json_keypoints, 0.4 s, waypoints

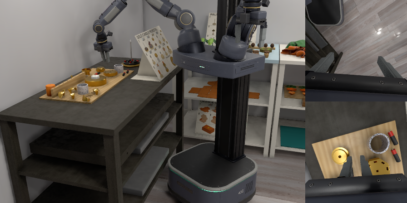R 390 -570 91, -20 -9 -98, -41 91 0, 20. L 311 439 328, 0 0 -100, 9 100 0, 110. Base. Camera 1411 1241 581, -57 -74 -35, -79 61 -3
{"right": {"points": [414.5, -559.5, 207.6, 398.5, -588.4, 90.6, 382.2, -552.2, 90.6]}, "left": {"points": [311.4, 439.3, 448.3, 316.9, 504.0, 328.2, 305.0, 374.5, 328.4]}, "base": [0.0, 0.0, 0.000]}

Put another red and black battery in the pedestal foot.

{"right": {"points": [503.3, -543.9, 193.7, 488.8, -573.7, 76.7, 470.4, -538.5, 76.7]}, "left": {"points": [311.5, 439.3, 448.3, 316.9, 503.8, 328.2, 305.0, 374.3, 328.4]}}
